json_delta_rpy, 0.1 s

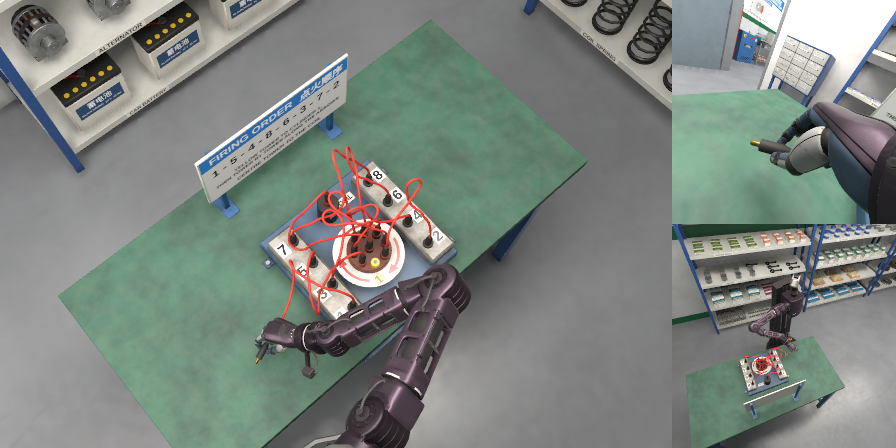R 382 -200 100, 24 37 -90, 95 9 29, 2, tips 12 30 104, 14 52 105, 6 38 53, -9 36 47, -18 35 43. Base. Camera 61 12 1744, 20 -32 -93, -83 -56 1

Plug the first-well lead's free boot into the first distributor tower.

{"arm": {"grip": 0.00}}
